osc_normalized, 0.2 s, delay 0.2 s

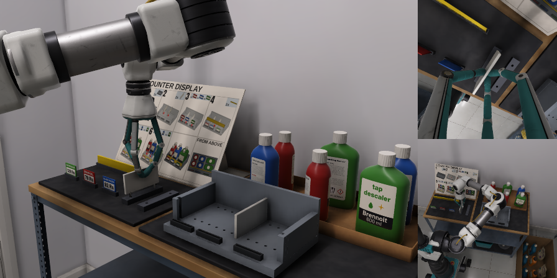R 511 -70 876, 0 0 -100, 4 -100 0, 1, tips 0 -10 199, 3 4 199, -5 4 198. Base. Camera -121 -872 1232, 72 65 -26, 67 -74 0

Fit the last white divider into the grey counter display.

[0.001, -0.210, 0.135, 0.000, 0.000, 0.000, 0.86, 0.000, 0.000, 0.000, 0.000, 0.000, 0.000, 0.000, 0.000, 0.000, 0.000, 0.000, 0.000]
